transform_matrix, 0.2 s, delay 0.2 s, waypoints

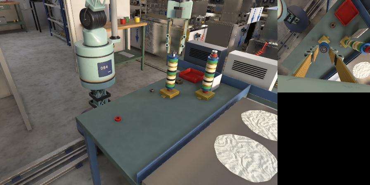R 651 144 297, 0 0 -100, 80 60 0, 49. Camera 1252 -669 609, -63 58 -52, 67 74 2
matrix: -0.600 0.800 0.000 0.651 0.800 0.600 -0.001 0.144 -0.001 -0.001 -1.000 0.297; gripper: 0.049

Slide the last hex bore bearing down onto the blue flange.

matrix: -0.599 0.800 -0.020 0.651 0.800 0.600 0.028 0.144 0.035 0.001 -0.999 0.297
